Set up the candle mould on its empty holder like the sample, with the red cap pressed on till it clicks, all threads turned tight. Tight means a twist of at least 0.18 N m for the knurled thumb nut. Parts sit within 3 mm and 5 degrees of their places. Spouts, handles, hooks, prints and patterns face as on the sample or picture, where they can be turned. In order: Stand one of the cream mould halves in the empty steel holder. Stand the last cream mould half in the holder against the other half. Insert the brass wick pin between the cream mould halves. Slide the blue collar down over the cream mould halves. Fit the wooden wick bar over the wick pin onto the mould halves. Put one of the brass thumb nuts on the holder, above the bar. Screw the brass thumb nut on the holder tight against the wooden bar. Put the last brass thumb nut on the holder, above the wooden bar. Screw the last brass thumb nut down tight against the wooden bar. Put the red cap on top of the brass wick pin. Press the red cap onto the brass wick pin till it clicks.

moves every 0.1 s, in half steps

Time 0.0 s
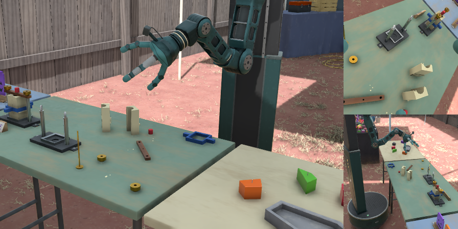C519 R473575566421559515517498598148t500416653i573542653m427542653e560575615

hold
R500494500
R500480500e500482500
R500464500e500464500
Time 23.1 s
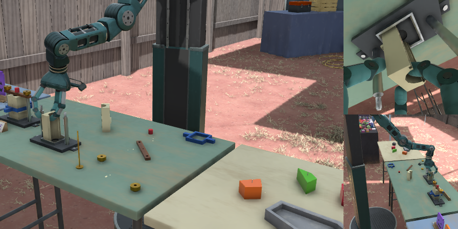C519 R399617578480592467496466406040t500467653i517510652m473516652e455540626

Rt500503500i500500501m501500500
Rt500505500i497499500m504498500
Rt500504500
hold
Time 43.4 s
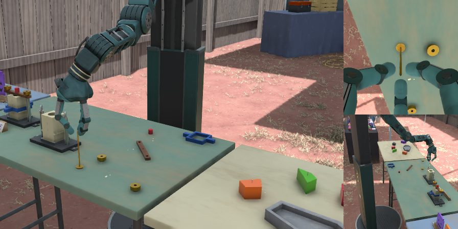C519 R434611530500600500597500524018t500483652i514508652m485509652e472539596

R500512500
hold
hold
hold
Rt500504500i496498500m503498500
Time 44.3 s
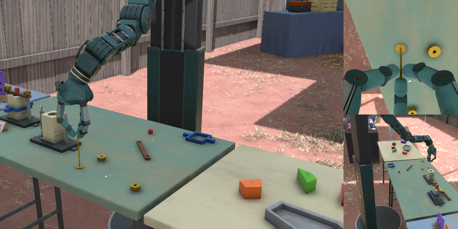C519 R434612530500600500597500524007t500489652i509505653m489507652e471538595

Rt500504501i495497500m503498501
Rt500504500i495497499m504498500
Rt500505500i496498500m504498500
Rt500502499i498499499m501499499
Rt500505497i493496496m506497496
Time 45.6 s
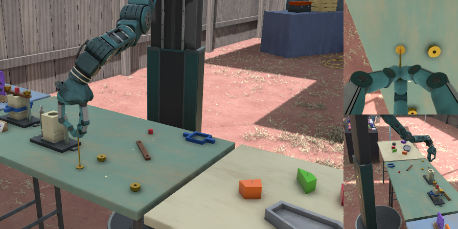C519 R434612530500600500597500524000t500493652i505503652m491505652e471538595

R495456507500504500500
R482436523500510500500
R469428541500516500500
R456428554501522502500t500509495i489494493m512493493
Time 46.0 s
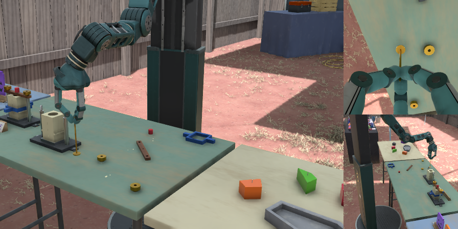C519 R431601534500600499599500517000t500493652i505503652m491505652e471542600

R449434563503526501500t500510495i487493492m514492492
R446440566502530499500t500510494m514492491
R447446571500530500500
R447450572500530500500
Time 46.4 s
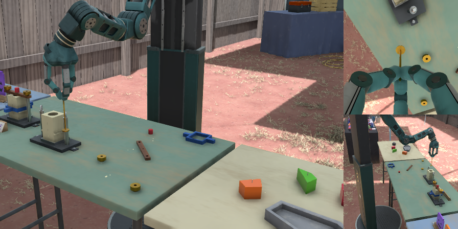C519 R420588548499600499600500497000t500493652i505503652m492505652e467545605

R448454577501530502500i487493492
R449460580501530502500
R455470582500532500500
R460484579502530499500
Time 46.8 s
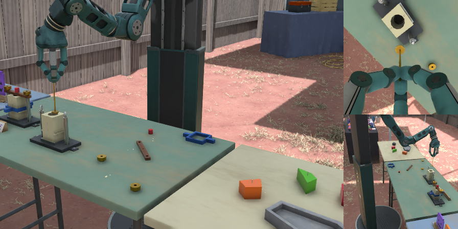C519 R409579564499600499597501475000t500493652i505503652m492505652e462546611

R468498573502526499500t500508496i489495493m512493493
R479518551502516499500t500507497i491496495m510494495
R489532531500510500500i491496495m510494494
R496526513i491496495
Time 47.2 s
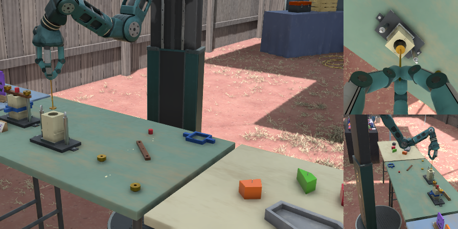C519 R404582576499600499593500462000t500493652i505503652m491505652e461549616

Ri491496494
Ri490496494
Ri490496494
Ri491496495
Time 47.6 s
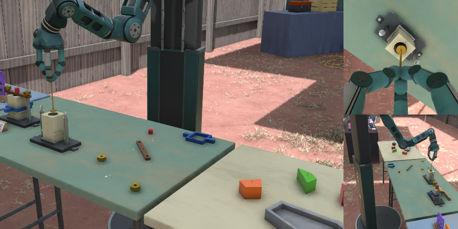C519 R404583576499600499592500462000t500493652i505503652m492505652e461549617

R501504497503500501500i491496495
R502512495i491496495
R500524496503500501500i490496495
R499536498i490496494
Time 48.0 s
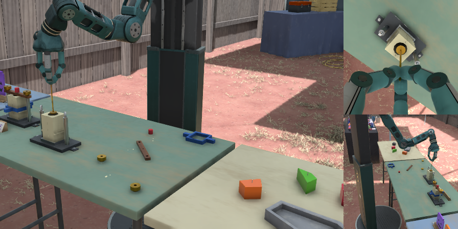C519 R404586576499600501592501462000t500493652i505503652m492505652e462549617

R500554500i490496494
R501568502i490496494
R501572502i491496495
R500570500i490496494m511493493
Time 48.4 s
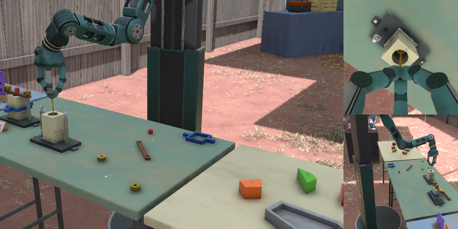C519 R404599576499600501592501462000t500493652i505503652m492505652e463551618

R500560500t499509495i489495493m512492492
R500546500t499510494i487494492m513492491
R500524500t499511494i487494492m514491491
Rt499507496i491497495m510494494
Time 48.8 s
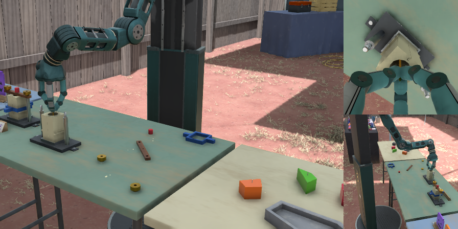C519 R404609576499600501592502462000t500493652i505503652m492505652e464551619

Rt499507497i491497495
Rt499507497i491497495
Ri490497495m510493494
R500502500t499507496i491497495
